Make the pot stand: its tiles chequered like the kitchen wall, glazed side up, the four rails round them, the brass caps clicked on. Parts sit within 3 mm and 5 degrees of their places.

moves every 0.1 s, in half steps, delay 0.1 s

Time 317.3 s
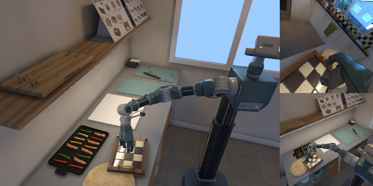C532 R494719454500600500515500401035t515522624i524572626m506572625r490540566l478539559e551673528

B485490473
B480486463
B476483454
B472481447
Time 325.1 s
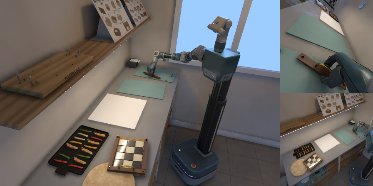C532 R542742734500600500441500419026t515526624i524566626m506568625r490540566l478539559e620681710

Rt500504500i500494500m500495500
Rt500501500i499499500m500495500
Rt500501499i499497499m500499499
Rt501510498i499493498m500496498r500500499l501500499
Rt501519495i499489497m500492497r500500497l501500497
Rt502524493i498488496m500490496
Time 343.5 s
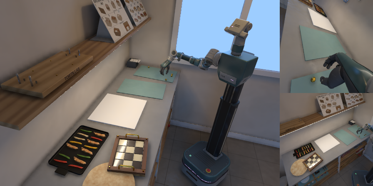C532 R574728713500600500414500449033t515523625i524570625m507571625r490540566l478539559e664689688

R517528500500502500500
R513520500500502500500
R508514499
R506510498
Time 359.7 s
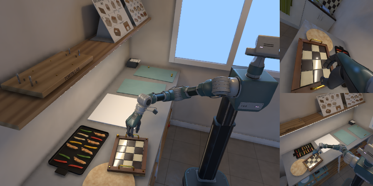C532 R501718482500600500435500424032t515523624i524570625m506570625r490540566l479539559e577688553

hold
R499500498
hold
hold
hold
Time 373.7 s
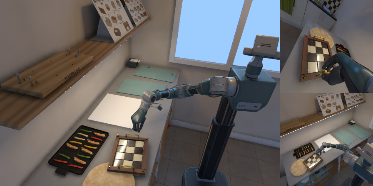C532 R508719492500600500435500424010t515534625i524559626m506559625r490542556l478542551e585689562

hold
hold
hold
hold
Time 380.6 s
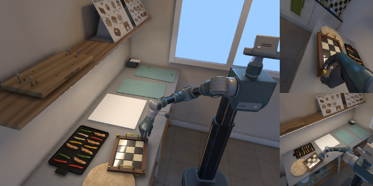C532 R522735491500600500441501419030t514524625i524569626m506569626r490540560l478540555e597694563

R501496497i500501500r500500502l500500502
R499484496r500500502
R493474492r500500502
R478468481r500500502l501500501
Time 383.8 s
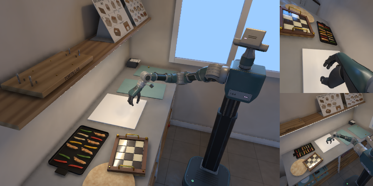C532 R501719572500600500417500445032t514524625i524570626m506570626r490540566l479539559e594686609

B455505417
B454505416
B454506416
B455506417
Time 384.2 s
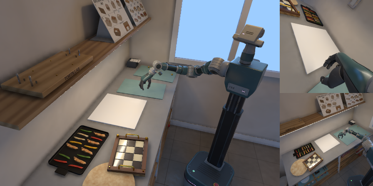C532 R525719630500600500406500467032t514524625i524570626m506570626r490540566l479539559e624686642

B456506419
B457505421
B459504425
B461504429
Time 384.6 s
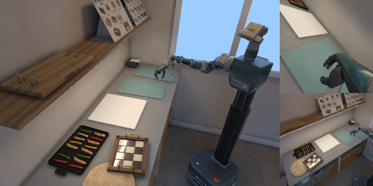C532 R557718673500600500401500488032t514524625i524570626m506570626r490540566l479539559e660686667

B464504434
B467503439
B470502445
B474502452
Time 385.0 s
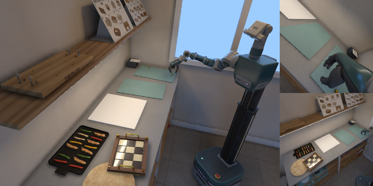C532 R598718711500600500401500510032t514524625i524570626m506570626r490540566l479539559e695686681

B478502459
B482501467
B486501475
B491500484
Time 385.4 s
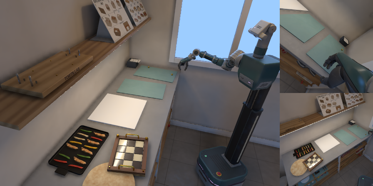C532 R623718726500600500402500521032t514524625i524570626m506570626r490540566l479539559e717686686

B496500492
hold
hold
hold
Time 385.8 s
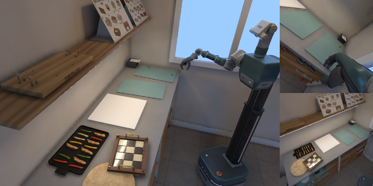C532 R627719729500600500403500524032t514524625i524570626m506570626r490540566l479539559e723686687

hold
R493504503
R484510508
R470518516
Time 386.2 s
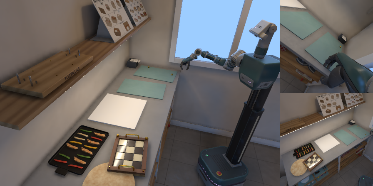C532 R626719729500600500403500524032t514524625i524570626m506570626r490540566l479539559e722686687

R460526524500498500500
R447534530
R439538536500496500500
R438538534
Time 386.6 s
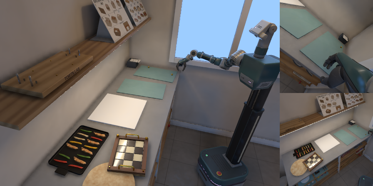C532 R617726735500600499403500522032t514524625i524570626m506570626r490540566l479539559e713685690

R443534532503496501500
R452530526
R461524521
R470518517
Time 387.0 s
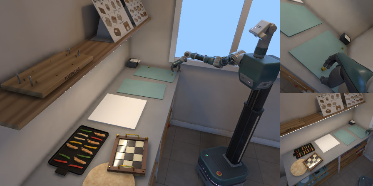C532 R606732742500600500402500520032t514524625i524570626m506570626r490540566l479539559e698683692

R479512512500498500500
R484508508
R489506504
R494504502
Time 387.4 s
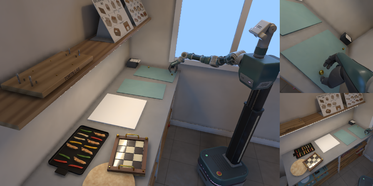C532 R600736746500600499402501519032t514524625i524570626m506570626r490540566l479539559e689681692

R498502501
hold
R501498497
hold
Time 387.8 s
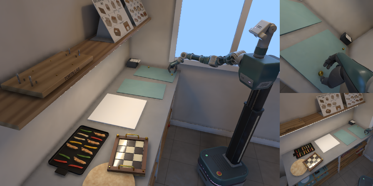C532 R599737746500600500402500519032t514524625i524570626m506570626r490540566l479539559e686681692

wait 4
R504498494
hold
hold
R503496497
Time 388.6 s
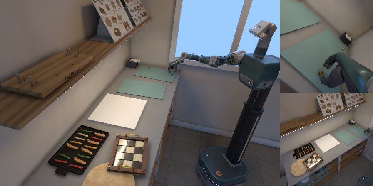C532 R599737746500600500402500519032t514524625i524570626m506570626r490540566l479539559e687681692

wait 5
R503504497
R503510497
R503520497
R503524497
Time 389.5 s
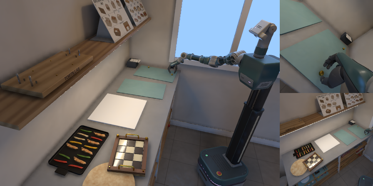C532 R599738746500600500402500519032t514524625i524570626m506570626r490540566l479539559e686681691

R503522497
R503516497
R503508497
R503504497
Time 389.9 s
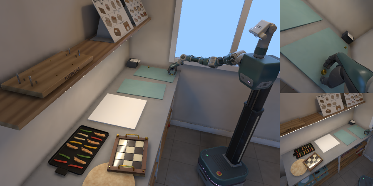C532 R599743746500600500402500519032t514524625i524570626m506570626r490540566l479539559e685683690

hold
hold
R503500497t501507500i500494500m500494500
R503498497
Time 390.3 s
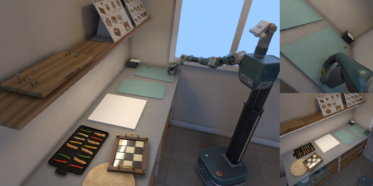C532 R599743746500600500402500519032t514523625i524570626m506570626r490540566l479539559e684683690

Rt501508500i500494500m500494500
Rt500507500i500494500m500494500
Rt500507500i500494500m500494500
Rt500507499i500494499m500494499
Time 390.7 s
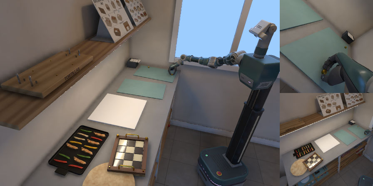C532 R599743746500600500402500519015t515531625i524562626m506561626r490540566l479539559e684683690

Rt500503499i500493500
Rt500507498i499497499m500498499
Rt501512496i499497498m500496498r500500498l500500499
R503498497t501516495i499496497m500495497r500500497l500500497
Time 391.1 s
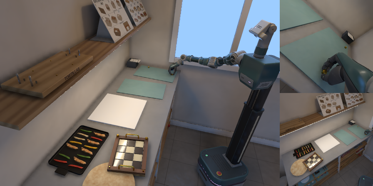C532 R599743746500600500402500519012t515532625i524558626m506559626r490540566l479539559e684683690

Ri499495498m500494497r500500497
Rt501513496i499494498r500500497l501500497
Rr500500497
Rr500500497l501501498
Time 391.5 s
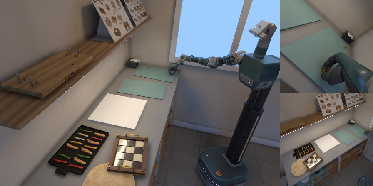C532 R599743746500600500402500519010t515534625i524559625m506559625r490540562l479539556e684683690

R499486498r500500497l500500498
R495472498
R491454499501502502500r500501497l500500498
R489442500501504502500
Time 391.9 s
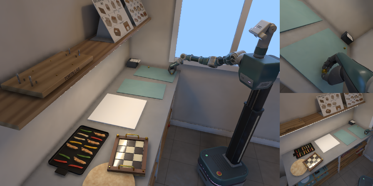C532 R598741746500600500402500519010t515534625i524559625m506559625r490540559l479540554e684682691

R486430503500506500500
R484424504500506500500i498494498r499501499l500501499
R485430501500506500500
R489444500e490468512
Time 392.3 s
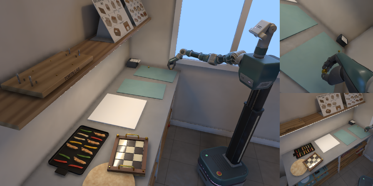C532 R594725747500600500403500523010t515534625i524559625m506559625r490541557l479541552e684677693

R493462498r500502499l500501499
R497476499
hold
hold
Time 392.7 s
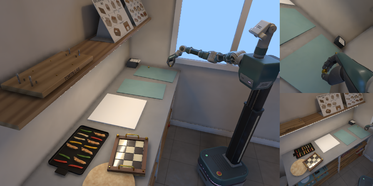C532 R592719748500600500403500524010t515534625i524559625m506559625r490543556l478542551e683672695

hold
hold
B501500501
B502500504
B506500511
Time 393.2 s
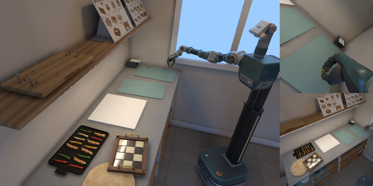C532 R592719748500600500403500524010t515534625i524559625m506559625r490543556l478542551e683672695

B511500520
B516500529
R498498494 B520500537
B523500544
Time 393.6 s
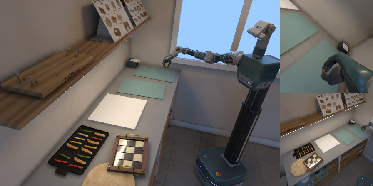C532 R577719737500600500402500518010t515534625i524559625m506559625r490543556l478542551e673672692

B527500551
B530500557
R502498495 B534501563
B537501568
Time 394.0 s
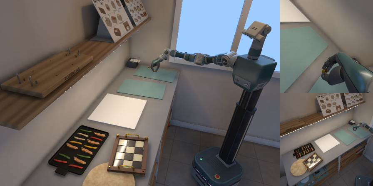C532 R548718713500600500400500504010t515534625i524559625m506559625r490543556l478542551e647672680

B539501573
B541501577
B542502580
B543502582
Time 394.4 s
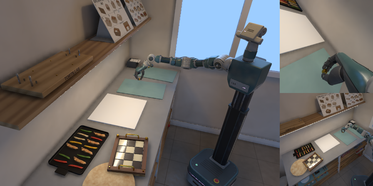C532 R503719659500600500402500480010t515534625i524559625m506559625r490543556l478542551e612672655

B544502584
B545502584
B545502584
B544502583
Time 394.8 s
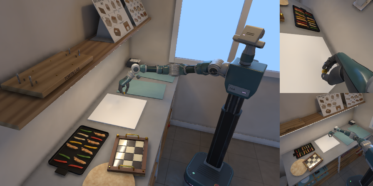C532 R476719603500600500409500459010t515534625i524559625m506559625r490543556l478542551e580672618

B543502581
B541502577
B539501574
B537501570
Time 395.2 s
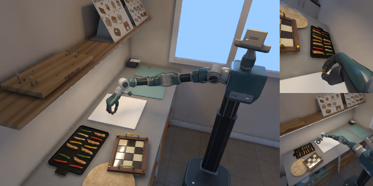C532 R461719536500600500421500438010t515534625i524559625m506559625r490543556l478542551e559672575

B534501565
B531501559
B528500552
B525500545
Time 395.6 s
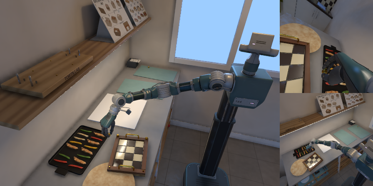C532 R462719474500600500436500423010t515534625i524559625m506559625r490543556l478542551e549672538

B521500538
B516500531
B512500523
B507500514
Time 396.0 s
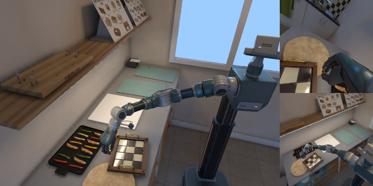C532 R468719444500600500445500416010t515534625i524559625m506559625r490543556l478542551e547672514

B503500506
hold
hold
R503508497
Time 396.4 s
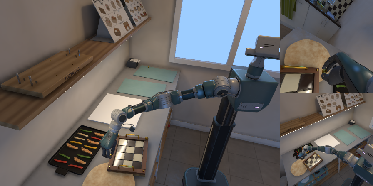C532 R469719440500600500447500415010t515534625i524559625m506559625r490543556l478542551e547672509

R501520491
R499534485501504502500
R500542483501508502500
R501540485501508502500
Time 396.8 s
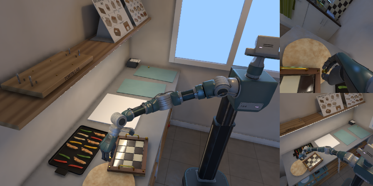C532 R468723438500600500446500416010t515534625i524559625m506559625r490543556l478542551e547673506

R500532489501508502500
R502522493
R503514497
R504508499
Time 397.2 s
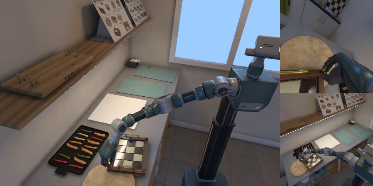C532 R467731434499600501441500419010t515534625i524559625m506559625r490543556l478542551e548675502

R504504500
R504502500
hold
hold
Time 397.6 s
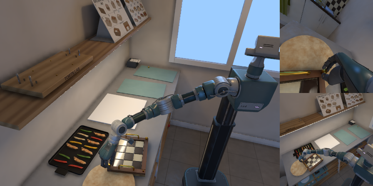C532 R467733434499600501441500419010t515534625i524559625m506559625r490543556l478542551e548676500

hold
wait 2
R506494504
hold
hold
